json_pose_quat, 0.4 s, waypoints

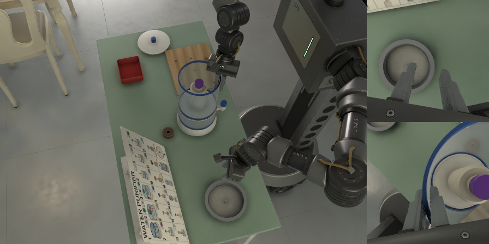R 435 54 1008, 18 29 -94, 84 -54 0, 9. L 496 354 923, 28 -12 -95, -39 -92 0, 35. Camera 750 748 2077, -12 -47 -87, -97 25 0
{"right": {"position": [0.435, 0.054, 1.008], "rotation": [0.084, -0.863, -0.474, -0.151], "gripper": 0.009}, "left": {"position": [0.496, 0.354, 0.923], "rotation": [0.029, 0.968, -0.199, 0.153], "gripper": 0.035}}

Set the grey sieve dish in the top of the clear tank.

{"right": {"position": [0.444, 0.025, 1.059], "rotation": [0.072, -0.882, -0.447, -0.136], "gripper": 0.050}, "left": {"position": [0.492, 0.388, 0.833], "rotation": [0.013, 0.973, -0.223, 0.061], "gripper": 0.034}}
